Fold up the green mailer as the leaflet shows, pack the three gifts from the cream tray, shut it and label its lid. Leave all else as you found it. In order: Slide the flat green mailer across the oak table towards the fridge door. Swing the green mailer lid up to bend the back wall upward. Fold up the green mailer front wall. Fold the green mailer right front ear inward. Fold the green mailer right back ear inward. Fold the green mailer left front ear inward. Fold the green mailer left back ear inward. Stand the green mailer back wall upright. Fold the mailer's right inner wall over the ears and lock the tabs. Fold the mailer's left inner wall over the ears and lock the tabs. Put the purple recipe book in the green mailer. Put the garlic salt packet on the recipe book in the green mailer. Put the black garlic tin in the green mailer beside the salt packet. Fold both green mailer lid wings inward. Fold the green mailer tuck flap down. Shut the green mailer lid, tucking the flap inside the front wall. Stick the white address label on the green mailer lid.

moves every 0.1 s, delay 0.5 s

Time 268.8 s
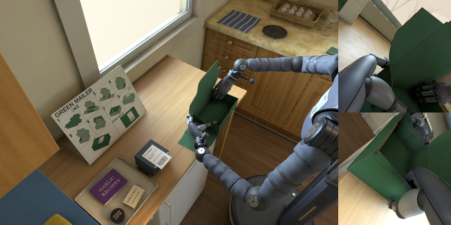C549 R568763503474595519442501419004t516537622i521556625m504557625r487562621l474558609e671715519 L539752457552506585585502447096t528527616i522390623m504398626r490460566l477461559e582736342

R499501501501500501500t504527487m501491496
R499501500505500505500t504525489
R500501499509500510500t502520492i499489495m501493497
R501501499511500512500t502515495i499491497m501494498
R501501499512499512500t501512496i499493497m501495498
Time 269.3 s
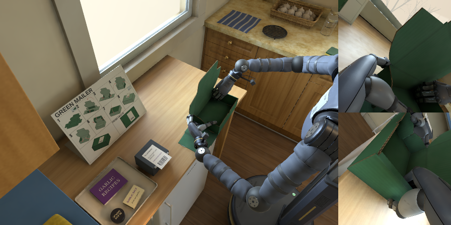C549 R568763502473594520442500419004t515537623i520556625m503557625r487559621l473558609e671715519 L539752457552506585585502447096t528527616i522390623m504398626r490460566l477461559e582736342

R501501499511499513500t500506498i499496499m501497499r500501500
R501501499510500514500t500505499i499497499l499500500
R501500500508500514500t500505499
R501500500506500512500
R501501500504500507500t500505498i500497499m500498499
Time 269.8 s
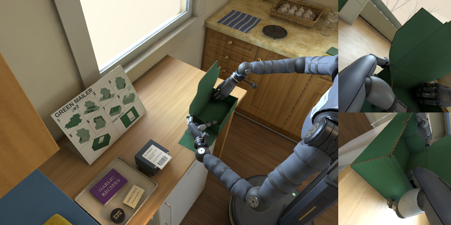C549 R568762502460586532442503419004t516537623i522556625m504557626r487558621l473557609e678717518 L539752457552506585585502447096t528527616i522390623m504398626r490460566l477461559e582736342

Rt499506498
Rt499508497i500496499m500496499
R500504501500499501500t499509497
Lt485503499
Lt482500500
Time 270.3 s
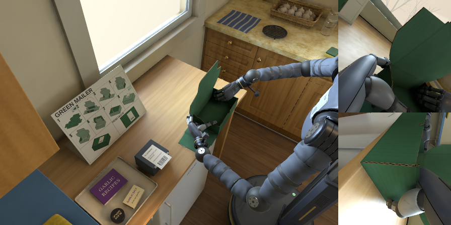C549 R568761502443570543441502419006t517535624i521556625m504556626r487559621l473557609e685721516 L539752457553506585585502447096t528528615i522390623m504398626r490460566l477461559e582736342

Rt499514495i499494498m500496498l500499500 Lt479499499
R501504501500499503500t501527488i499487495m500492496r500498500 Lt475497499
Rt503539478i498480490m500488494r501496499l500498499 Lt474498498
Rt504540477i498479490m501488494l500498499
R501506501t504540477m501487494r500496499 Lt475498498
